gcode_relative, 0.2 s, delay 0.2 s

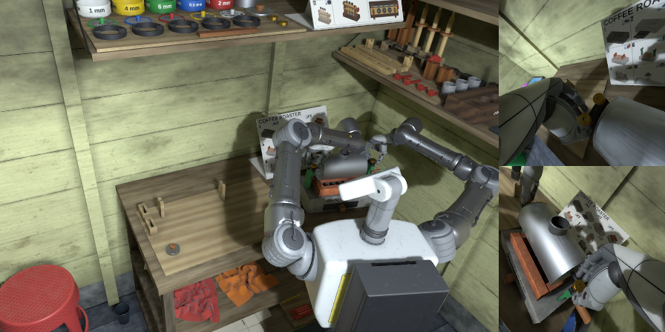R 718 -315 230, 0 0 -100, 81 59 1, 29, tips 15 28 134, 25 73 135, 7 73 135, -11 44 71. L 685 -35 230, 0 -1 -100, -37 -93 1, 28, tips 15 -29 134, 25 -73 135, 6 -73 135, -11 -43 71. Base. Camera -679 480 1202, 81 -14 -58, -12 -99 7

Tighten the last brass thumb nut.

T1 G91 G1 X0.0 Y0.0 Z0.0 A0.0 B0.0 C0.0 S20.9
T1 M100 (thumb) -0.5 -2.3 0.0
T1 M100 (index) 0.2 -3.1 0.0
T1 M100 (middle) 0.0 -2.9 0.4
T2 G91 G1 X0.0 Y0.0 Z0.0 A0.0 B0.0 C0.0 S20.1
T2 M100 (thumb) -0.3 3.0 0.1
T2 M100 (index) 0.0 3.2 0.1
T2 M100 (middle) 0.0 1.2 0.0
